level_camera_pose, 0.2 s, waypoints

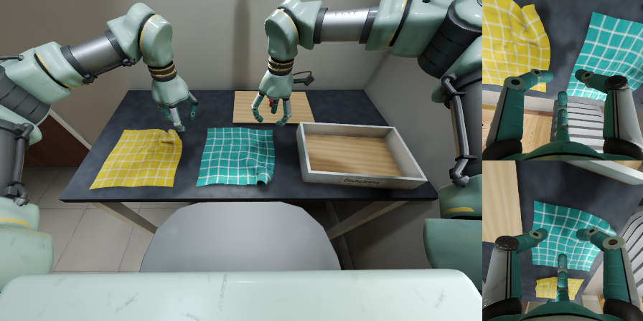R 96 370 436, 0 100 0, -35 0 -94, 51, tips 0 -35 147, 28 16 146, -29 16 146. L -187 375 417, 0 100 0, 75 0 66, 40, tips 0 31 146, 23 -13 145, -23 -13 145. Base. Camera 1279, 0 81 58, 100 0 0
R524593359500600500465500406051t500500500i500500500m500500500 L453594354500600500575500566040t500500500i500500500m500500500 B500500500

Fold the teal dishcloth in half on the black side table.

R527595363500600500487500401052t500501500i501501500m499500500 L456596361500600500566500575052t500503501i506496502m494496502
